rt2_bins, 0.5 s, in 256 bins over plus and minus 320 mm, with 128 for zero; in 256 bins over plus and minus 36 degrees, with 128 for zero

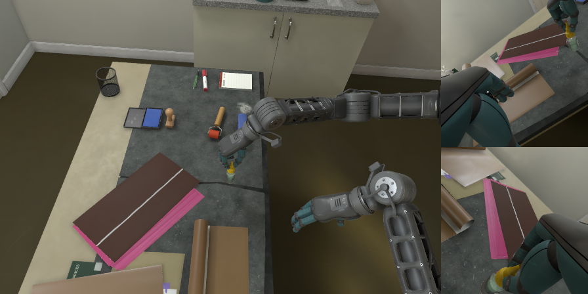R 733 -129 146, 0 1 -100, 95 30 1, 4, tips 15 31 124, 16 56 126, 6 44 65, -10 42 57. L 503 90 229, 0 0 -100, -100 0 0, 96, tips 15 12 123, 21 -106 124, 4 -106 125, -13 -107 122. Base. Camera 774 510 1021, 0 -63 -78, -100 -5 5

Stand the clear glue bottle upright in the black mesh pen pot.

0 138 111 150 129 129 116 255 128 128 128 128 128 128 128 128 127 128 128 128 128 128 128 128 128 128 0 128 128 128 128 128 128 128 128 128 128 128 128 128 128 128
